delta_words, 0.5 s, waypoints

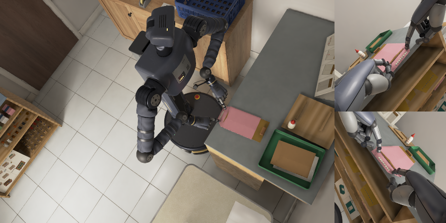R -168 1664 562, 13 99 0, 99 -13 -8, 0, tips 33 78 94, 29 123 115, 5 40 64, -10 37 58, -22 38 55. L -71 1655 703, 16 96 -25, -54 30 79, 0, tips 33 -78 95, 28 -105 123, 5 -40 64, -10 -38 59, -22 -38 55. Base. Camera 2454, -23 90 37, 97 25 0

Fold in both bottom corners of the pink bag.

R left 4 down 16 near 3 tipnear 1 cw 1 tipleft 3t500500500i499477509m500500501r500500500l501500500 L left 18 down 22 away 23 tipnear 17 tipright 12i501496499m500500500r500500500l500500500 B500500500
